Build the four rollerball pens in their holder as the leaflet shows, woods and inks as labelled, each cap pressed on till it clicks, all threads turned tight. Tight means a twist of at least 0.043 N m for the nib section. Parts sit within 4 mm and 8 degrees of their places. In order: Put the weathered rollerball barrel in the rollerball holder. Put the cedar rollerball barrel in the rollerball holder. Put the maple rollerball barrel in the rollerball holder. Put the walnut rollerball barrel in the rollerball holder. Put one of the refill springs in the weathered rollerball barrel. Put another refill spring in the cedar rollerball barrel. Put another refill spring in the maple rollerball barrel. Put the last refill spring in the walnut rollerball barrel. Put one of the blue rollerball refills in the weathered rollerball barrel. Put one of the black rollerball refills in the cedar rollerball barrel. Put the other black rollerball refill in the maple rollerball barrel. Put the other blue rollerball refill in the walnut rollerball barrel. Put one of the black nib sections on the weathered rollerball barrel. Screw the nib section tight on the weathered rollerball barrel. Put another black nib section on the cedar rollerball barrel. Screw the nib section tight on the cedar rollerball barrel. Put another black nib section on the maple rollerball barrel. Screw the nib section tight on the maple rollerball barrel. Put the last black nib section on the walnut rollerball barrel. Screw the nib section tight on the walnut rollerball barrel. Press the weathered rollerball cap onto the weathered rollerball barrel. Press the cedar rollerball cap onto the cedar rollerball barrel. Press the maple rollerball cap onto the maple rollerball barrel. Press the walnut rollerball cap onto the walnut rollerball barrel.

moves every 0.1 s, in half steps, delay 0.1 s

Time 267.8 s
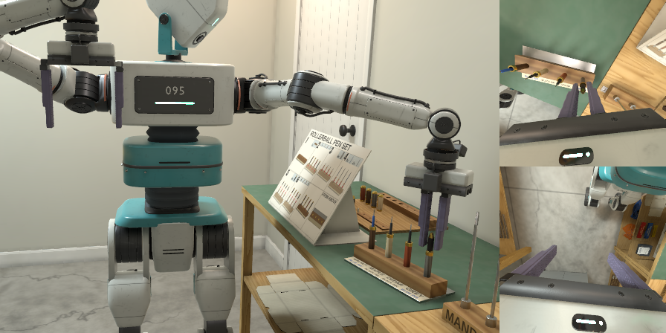C512 R413537511500600500598500520128e343491528 L601595503500600500577500436021e534515534

L500500500500392500500
L500500500500392500500e500502500
L500500500500394500500
L500498500500394500500
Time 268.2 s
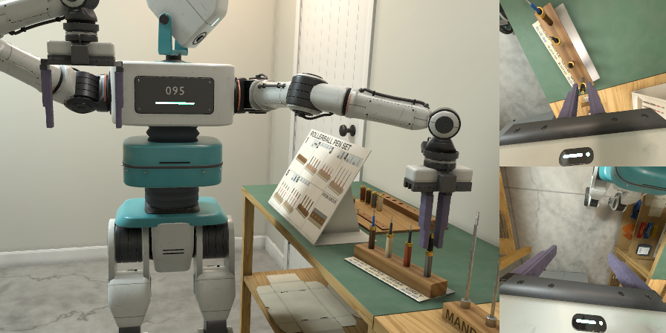C512 R413537511500600500598500520128e343491528 L601594502500600500597500523021e533517534

L500500500500394500500
L500500500498394501500e502500499
L500500500498394501500
L500500500500394500500
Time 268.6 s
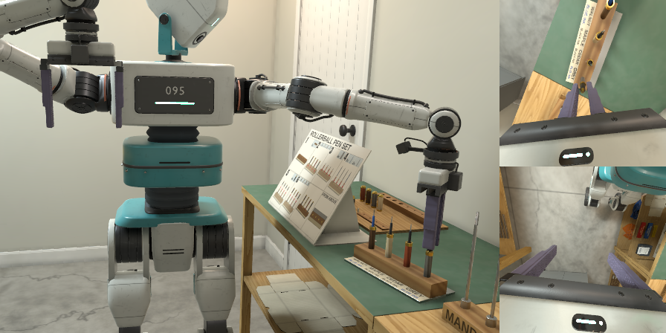C512 R413536511500600500598500520128e343491528 L601594502500600500551500586021e533518534

L500502500500394500500
L500502500500394500500e500502500
L500500500500392500500
L500498500500392500500
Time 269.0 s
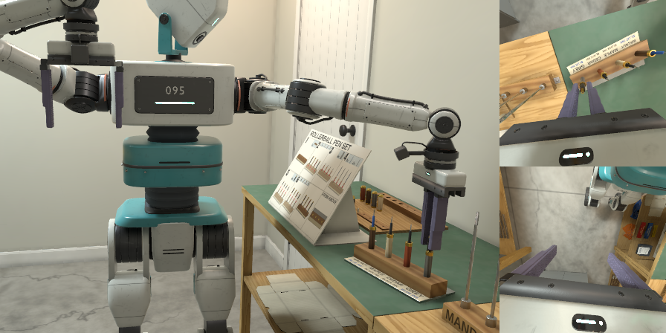C512 R413536511500600500598500520128e343491528 L601595502500600500482500598021e533519533

L500500500498394501500e502502499
L500500500498394501500
L500500500500394500500
L500500500500394500500e502500499
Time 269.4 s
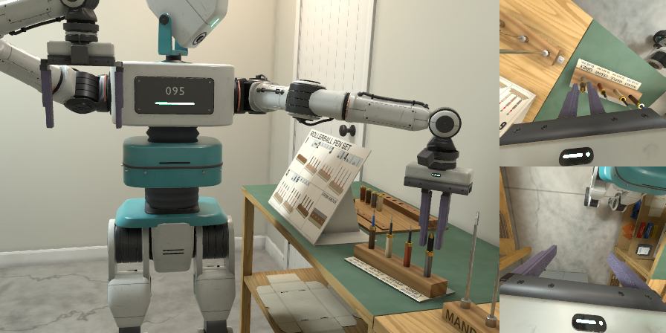C512 R413537511500600500598500520128e343491528 L601594502500600500411500545021e533520533

L500500500500394500500
L500500500500394500500
L500500500500394500500
L500500500500392500500e502502499
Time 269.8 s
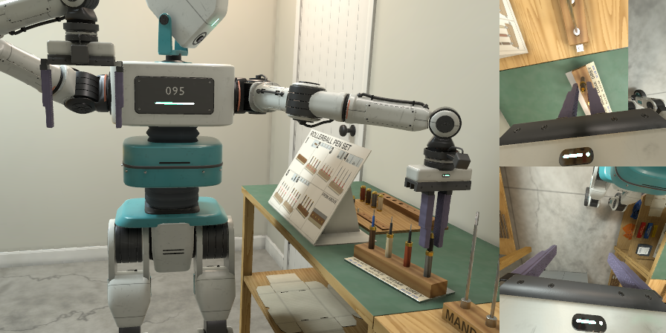C512 R413536511500600500598500520128e343491528 L601594502500600500406500467021e533521533

L500500500500400500500
L500500500500438500500
hold
hold
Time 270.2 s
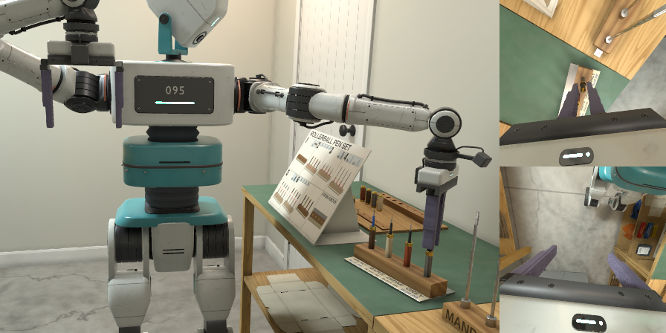C512 R413537511500600500598500520128e343491528 L601594502500600500440500420021e533522533

L500500500500500500479
hold
hold
hold
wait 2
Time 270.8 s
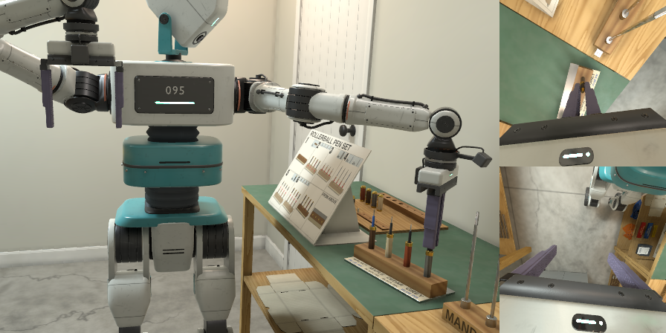C512 R413536511500600500598500520128e343491528 L601594502500600500440500420012e533522533

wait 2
L500504500500516500500
Re502500499 L500506500500536500500e500496500
L500508500500566500500
L502508499500592500500
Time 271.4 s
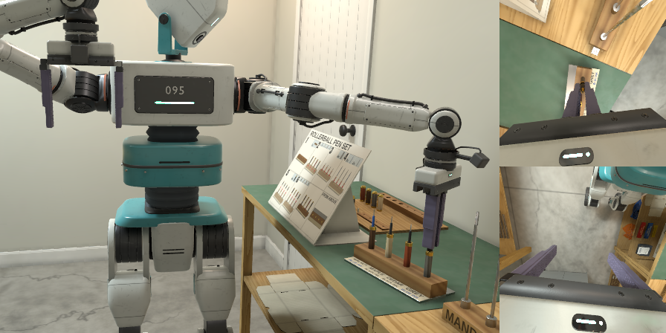C512 R413536511500600500598500520128e343491528 L601594502500600500430500429011e533521533

L500508500500602500500e502498499
L500508500500604500500e500494500
L500508500500606500500
L500508500500606500500
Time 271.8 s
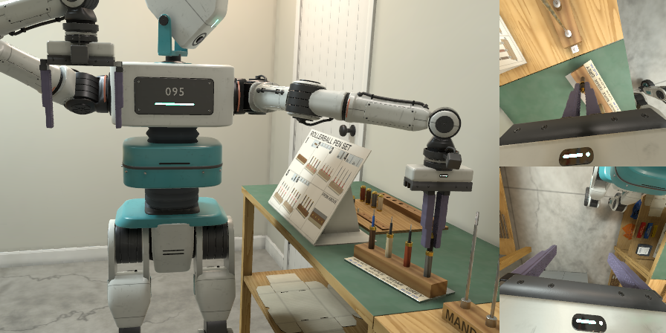C512 R413537511500600500598500520128e343492528 L601594502500600500400500504011e533520533

L500508500500604500500
L500508500500604500500e504498499
L500508500500606500500e502496499
L500508500500606500500e502496499
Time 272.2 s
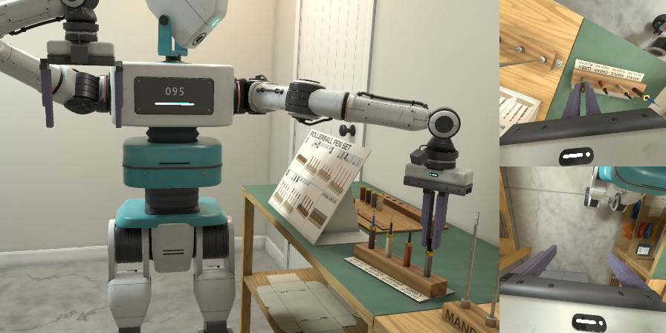C512 R413536511500600500598500520128e343491528 L601594502500600500426500567011e533520533

L500508500500606500500e500498500
L500508500502604499500e502500499
L500508500503604501500e505500503
L500508500501606502500
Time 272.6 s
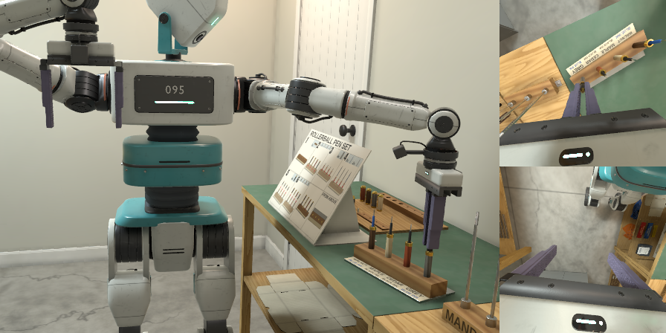C512 R413537511500600500598500520128e343491528 L601594502501600500505500600011e533519533

L500508500500606500500
L500508500500604500500
L500508500502604499500e504494501
L501508502500606500500
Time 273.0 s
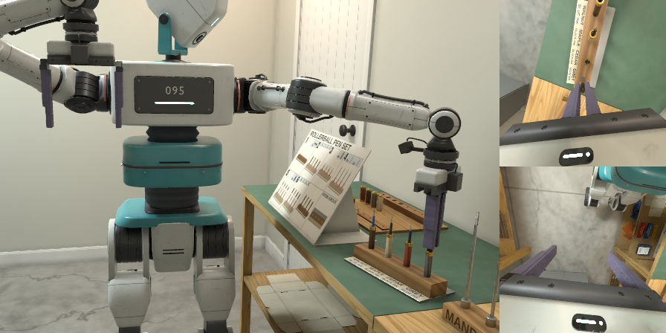C512 R413536511500600500598500520128e343491528 L601594502500600500575500566011e533518534

L501508502500606500500
L500508500502606499500
L500508500502606499500e501494502
L501508502500604500500
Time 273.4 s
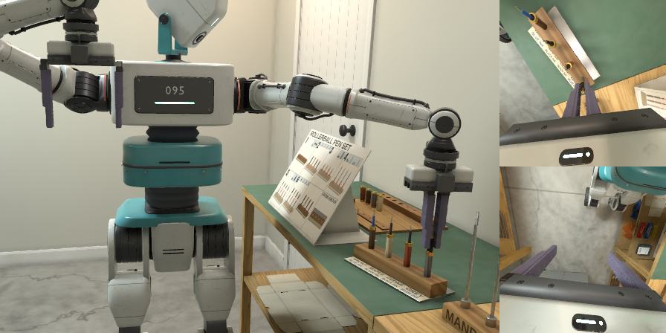C512 R413536511500600500598500520128e343491528 L601594502500600500600500492011e533517534

L501508502500604500500
L500508500500606500500
L500508500502606499500
L501508502502606499500e501492502
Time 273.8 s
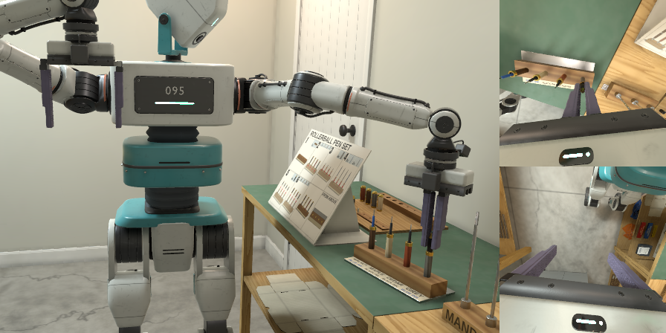C512 R413536511500600500598500520128e343491528 L601594502500600500572500430011e534516534

L501508502500606500500
L503508501500598500510
L503508501500560500500
hold
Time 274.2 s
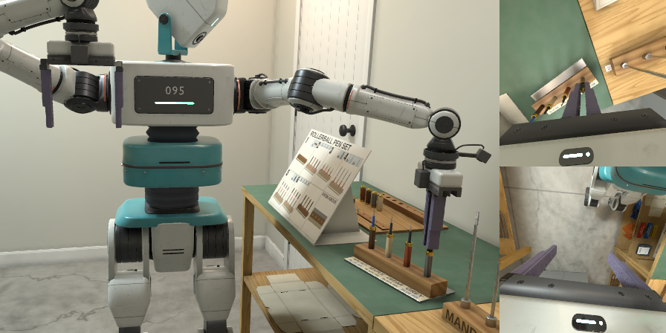C512 R413536511500600500598500520128e343491528 L601594502500600500497500400011e534514534

L500508500500504500500
L500506500
L500500500
L501498502499492498500
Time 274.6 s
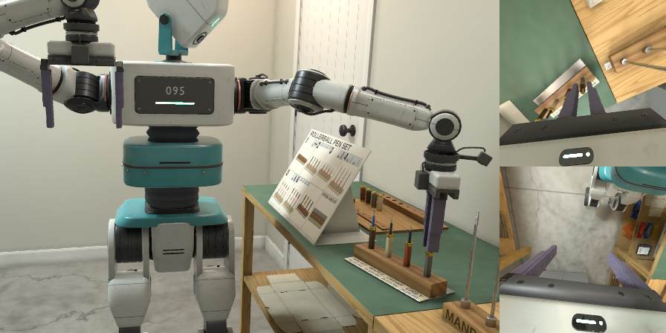C512 R413536511500600500598500520128e343491528 L601595502500600500492500400021e534514534

L500498500500454500500
L500498500500414500500e499504498
L500500500500396500500
L500498500500394500500e502502499
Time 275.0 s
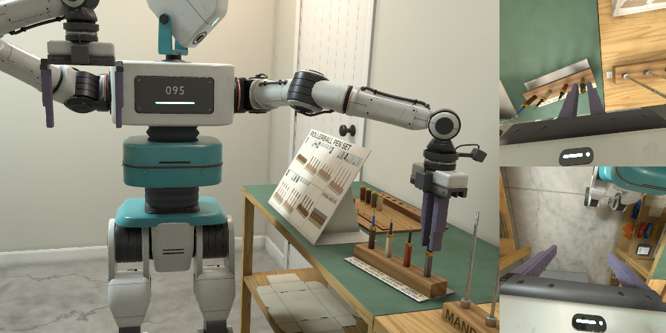C512 R413536511500600500598500520128e343491528 L601595502500600500536500407021e534515534

L500498500500394500500
L499498498500394500500
L499498498500394500500
L500498500500394500500e502500499
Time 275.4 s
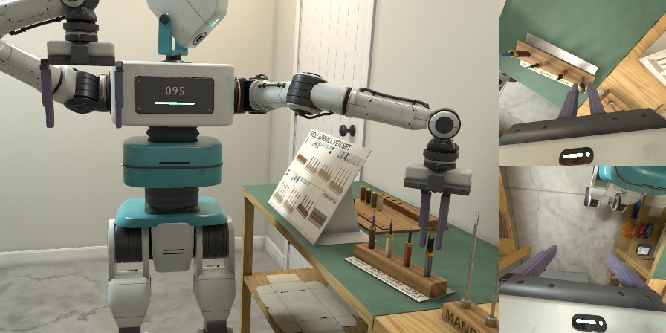C512 R413536511500600500598500520128e343491528 L601595502500600500592500462021e533516534

L500500500500394500500
L500500500500394500500
L500502500500394500500
L500500500500392500500e500502500
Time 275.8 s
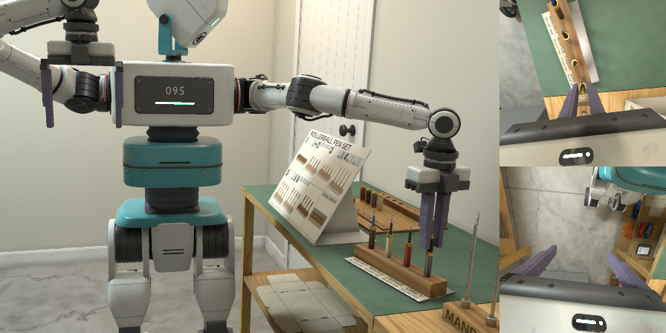C512 R413536511500600500598500520128e343491528 L601594502500600500595500531021e533517534

L500500500500392500500
L500500500498394501500
L501500502498394501500
L500500500500394500500e500500500
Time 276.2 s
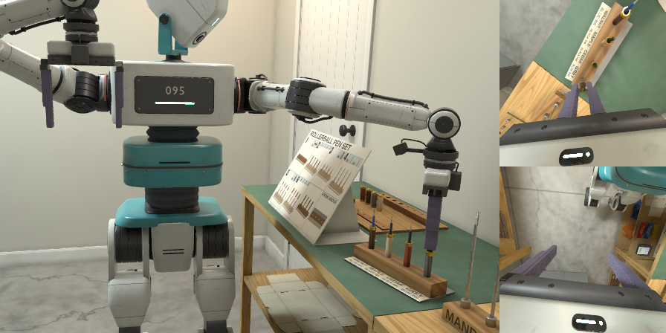C512 R413536511500600500598500520128e343491528 L601594502500600500533500595021e533519533

L500500500500394500500
L500500500500394500500
L500502500500394500500
L500500500498394501500e502502499
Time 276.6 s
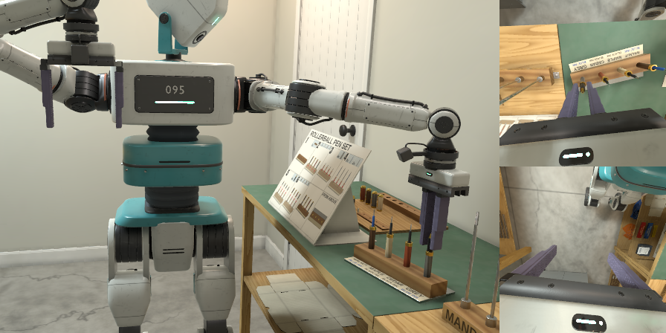C512 R413537511500600500598500520128e343491528 L601594502500600500454500589021e532520533

L500500500498392501500
L500500500500392500500e504498501
L500500500500394500500
L502498499500394500500
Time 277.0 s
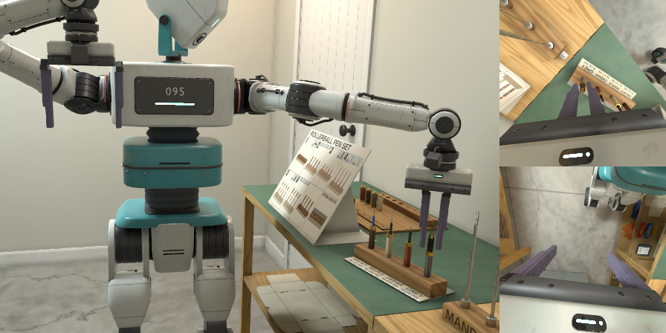C512 R413537511500600500598500520128e343491528 L601595502500600500404500527021e533520533

L500500500500394500500
L500502500500394500500e500498500
L500500500500394500500
L500500500500400500500
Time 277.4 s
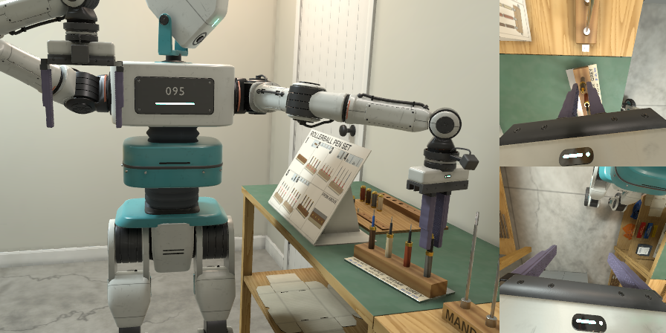C512 R413536511500600500598500520128e343491528 L601594502500600500414500449021e533521533

L500502500500438500500
hold
L500498500500498500500
L500500500500500500479
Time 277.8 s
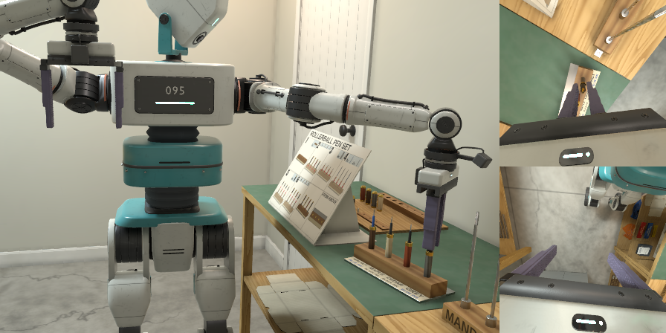C512 R413537511500600500598500520128e343491528 L601594502500600500439500421021e533522533

hold
hold
hold
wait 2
L500504500500516500500
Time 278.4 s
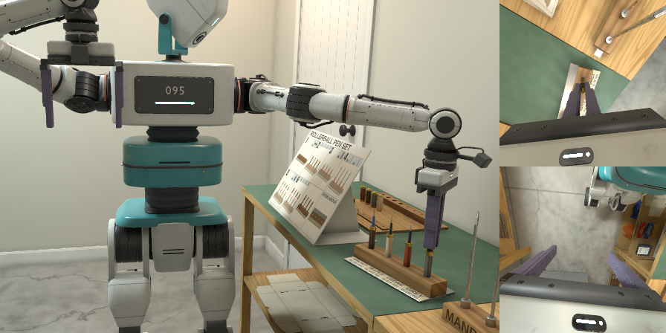C512 R413536511500600500598500520128e343491528 L601595502500600500439500421011e533522533

L500506500500536500500
L500506500500564500500e498500501
L500506500500590500500
L500506500500602500500e500496500
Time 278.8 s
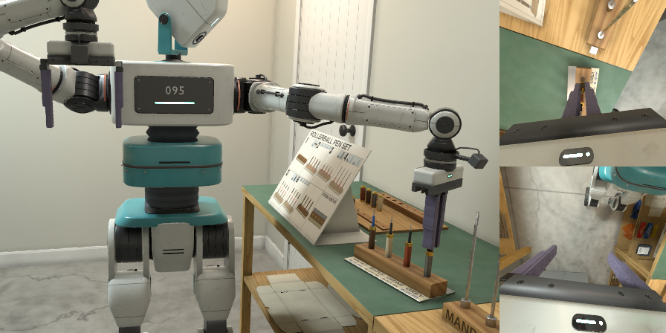C512 R413537511500600500598500520128e343491528 L601595502500600500420500440011e533522533

L500506500500606500500
L500506500500606500500
L500506500500604500500e500500500
L500506500500604500500
